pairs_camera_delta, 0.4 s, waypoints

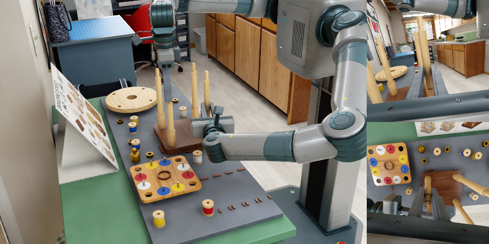R -48 -83 1260, 5 88 48, -8 -47 88, 19. L 80 -52 1321, -6 -47 88, 100 -7 3, 19. Base. Camera 749, -5 -88 -48

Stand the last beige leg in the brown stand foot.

R: position x=+2 y=+0 z=+1 rotation rx=+2.1 ry=+35.5 rz=+19.3 grip=-19 | L: position x=+0 y=+0 z=+0 grip=-19 | base forward=+0 left=+0 turn_left=+0.0
